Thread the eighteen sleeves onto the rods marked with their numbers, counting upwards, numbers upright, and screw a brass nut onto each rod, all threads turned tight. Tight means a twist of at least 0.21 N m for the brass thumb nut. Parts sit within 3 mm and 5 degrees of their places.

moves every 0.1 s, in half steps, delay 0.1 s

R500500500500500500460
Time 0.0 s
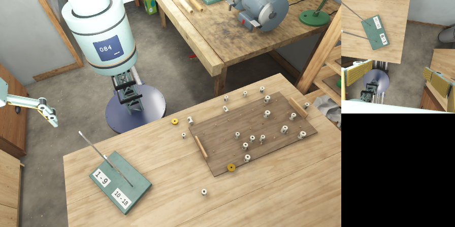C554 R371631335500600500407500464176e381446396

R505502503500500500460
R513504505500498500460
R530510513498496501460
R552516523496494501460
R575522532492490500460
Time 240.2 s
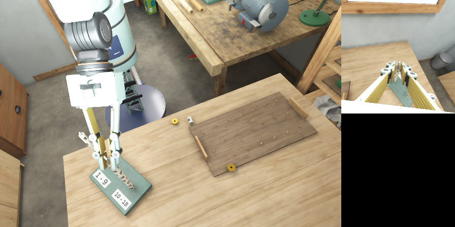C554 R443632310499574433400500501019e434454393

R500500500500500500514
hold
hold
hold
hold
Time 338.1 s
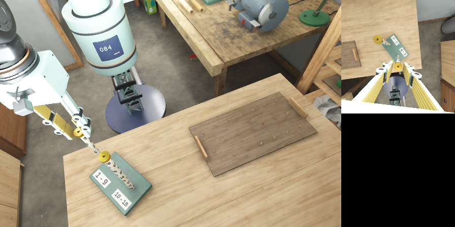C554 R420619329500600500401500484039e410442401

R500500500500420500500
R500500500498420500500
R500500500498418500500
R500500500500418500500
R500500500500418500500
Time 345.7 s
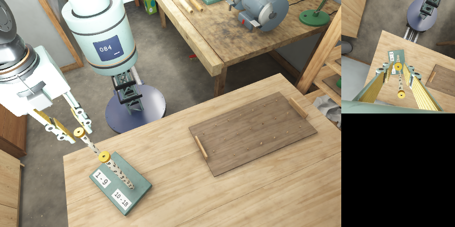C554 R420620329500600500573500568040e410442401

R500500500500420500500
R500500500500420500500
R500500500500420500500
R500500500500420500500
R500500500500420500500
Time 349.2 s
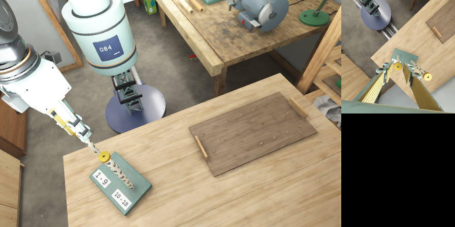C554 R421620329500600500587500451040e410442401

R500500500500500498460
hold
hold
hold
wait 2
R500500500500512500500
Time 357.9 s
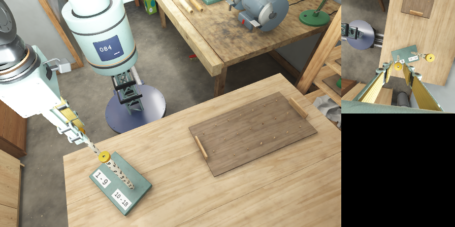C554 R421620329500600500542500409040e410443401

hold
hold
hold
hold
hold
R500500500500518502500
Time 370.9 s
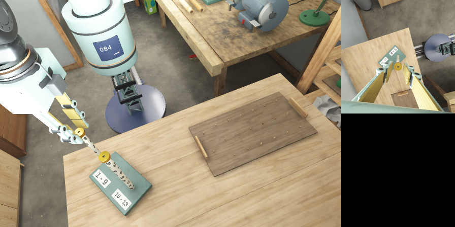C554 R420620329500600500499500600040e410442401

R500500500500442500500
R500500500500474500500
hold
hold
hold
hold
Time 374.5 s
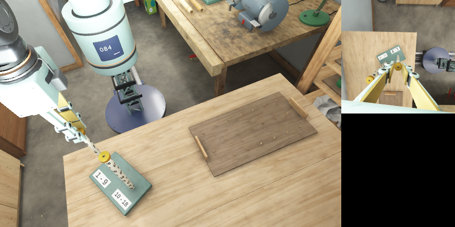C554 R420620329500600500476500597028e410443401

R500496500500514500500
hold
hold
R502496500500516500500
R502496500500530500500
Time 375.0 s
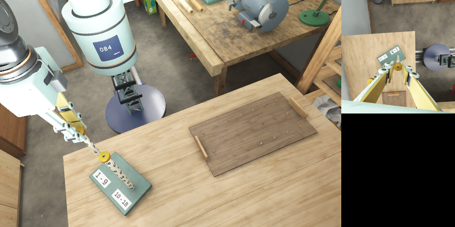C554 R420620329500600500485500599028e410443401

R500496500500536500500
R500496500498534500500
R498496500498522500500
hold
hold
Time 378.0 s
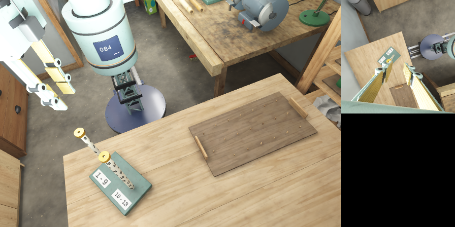C554 R419595341500600499511501599044e407427425

hold
hold
hold
hold
hold
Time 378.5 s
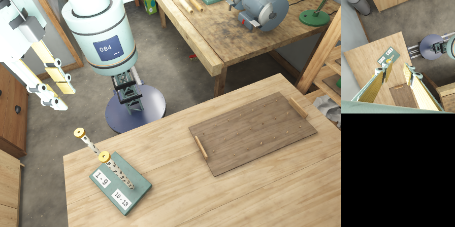C554 R419595341500600500511500599044e407428425

hold
hold
hold
hold
hold
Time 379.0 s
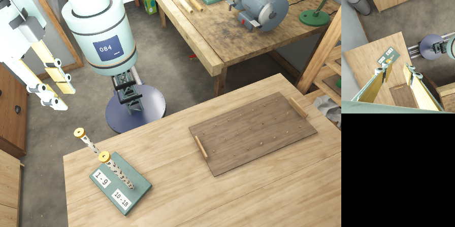C554 R419595341500600500511500599044e407428425

done
